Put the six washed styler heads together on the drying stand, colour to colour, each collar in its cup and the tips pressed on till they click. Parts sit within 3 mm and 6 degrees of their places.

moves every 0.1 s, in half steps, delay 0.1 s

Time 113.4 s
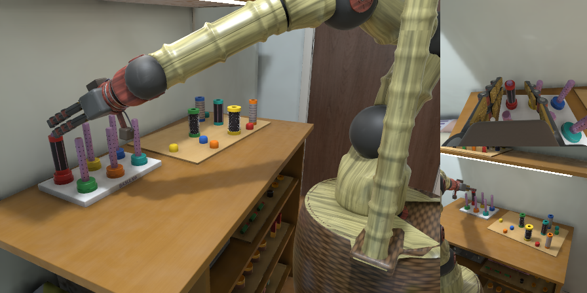C521 R412550434420543542547500589058e565489423

R562450569506510508500
R565460581504512509500
R568470589502514506500
R570472590501514502500
R571480592499516498500
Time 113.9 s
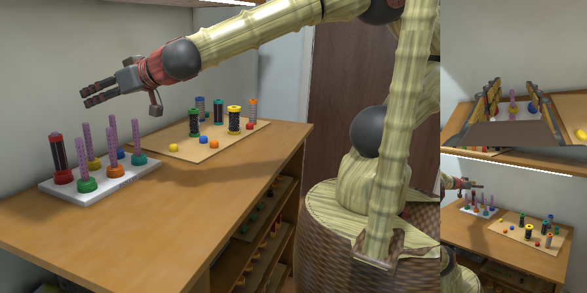C521 R428538451420534550553501585062e583487427

R569484592498516496500
R569490592498518494500
R571492592497518493500
R573498591495518493500
R574502593495518493500
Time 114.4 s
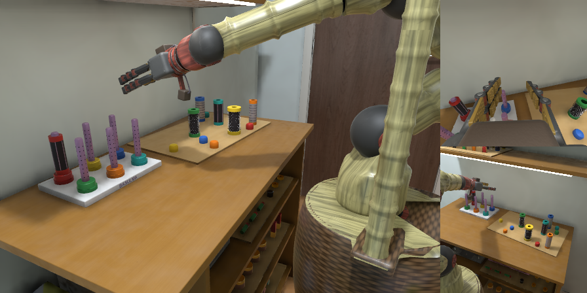C521 R445535474428538559563500577062e596484428

R573510591492518492500
R572514589492518490500
R572520589492518490500
R571526587492518490500
R569532586489518489500
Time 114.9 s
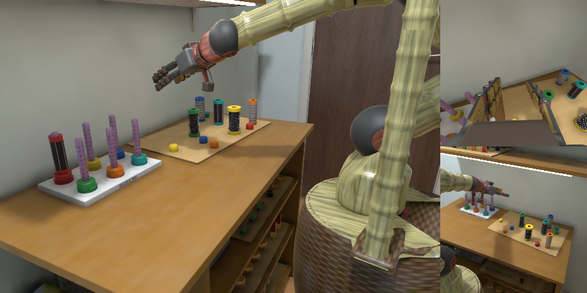C521 R465539499441547566575500567062e602480425

R562538587487518490500
R553546584487516490500
R542552580487514490500
R525552565491510493500
R508546551496508495500
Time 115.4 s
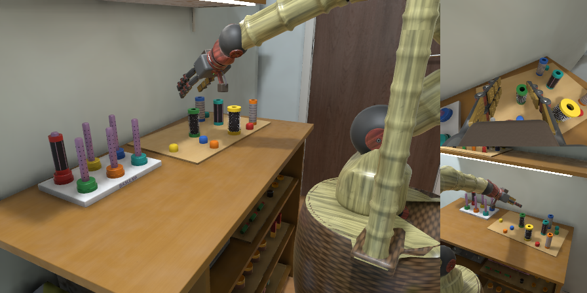C521 R477550518453558567582500557062e596476426

R501534532
R497518519500502500500
hold
hold
R502498499
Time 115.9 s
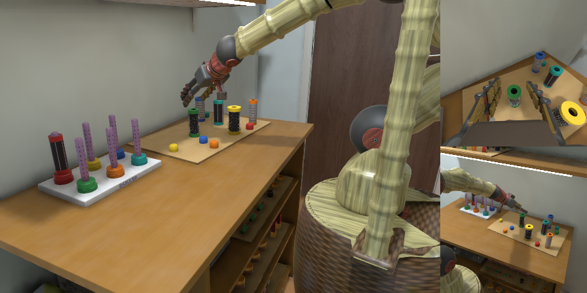C521 R477558527457560567584500554062e590477430

hold
hold
R503508501
R501522502
R500546504
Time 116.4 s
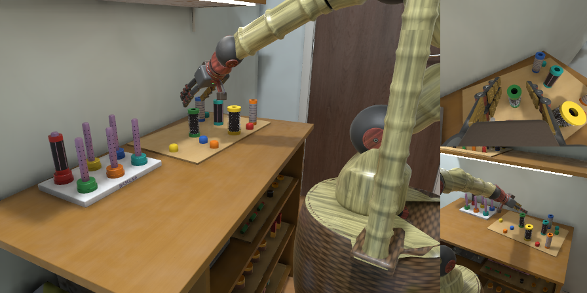C521 R477559527457560567584500554062e589477430

R497560508
R498568510
R497564508e476530515
R500552504e476516515
R502538504500500500467e479508513
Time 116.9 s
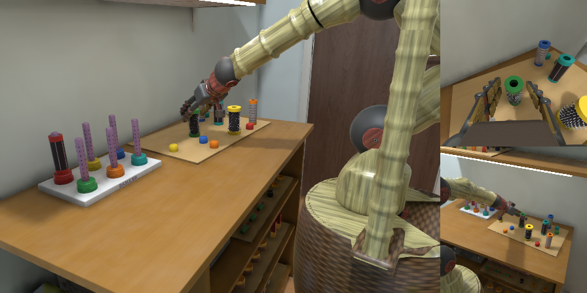C521 R476574528457560567584500554062e585485433

R501522502e485504511
R503510501e488500507
R503502501e493498505
Re495500504
hold
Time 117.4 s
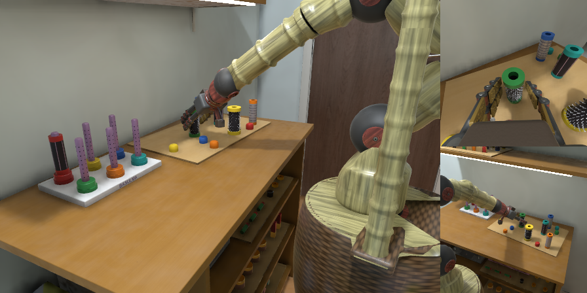C521 R475580529457560567584500554054e582486435

hold
hold
R502496499
hold
hold
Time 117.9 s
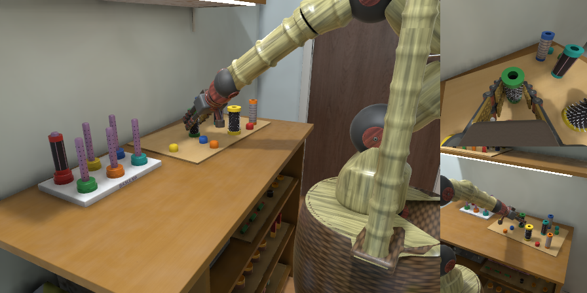C521 R475581529457560567584500554040e582486435

hold
R504486498
R506478493
R506470489
R505470487
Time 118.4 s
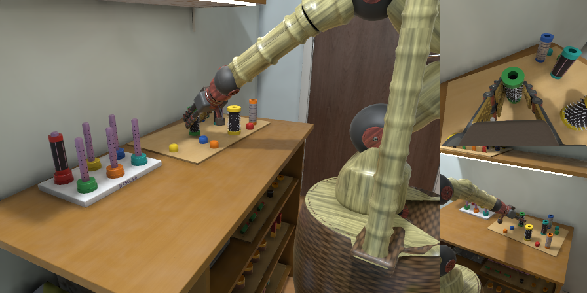C521 R476578528457560567584500554040e583485434

R503468486501498502500
R502468484
R501464476500496500500
R499454468502494499500
R492442449503492501500
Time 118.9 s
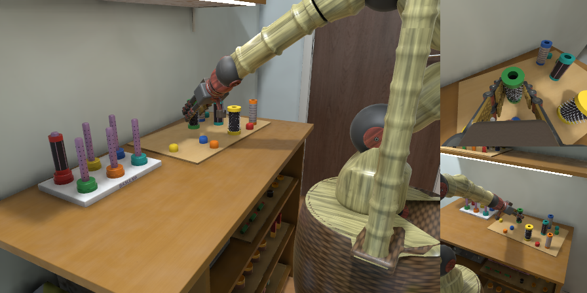C521 R476570523455560566583500556040e586481432

R486432430502488504500
R480430415501484502500
R475434411501482502500
R471442406501482502500
R468448403500480500500
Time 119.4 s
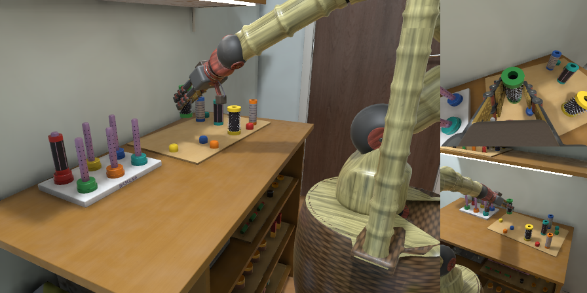C521 R471554504446557562576500565040e596474426

R468454398499478498500
R465458397497478499500
R465464397495478498500
R465466396494476496500
R462470394496474495500
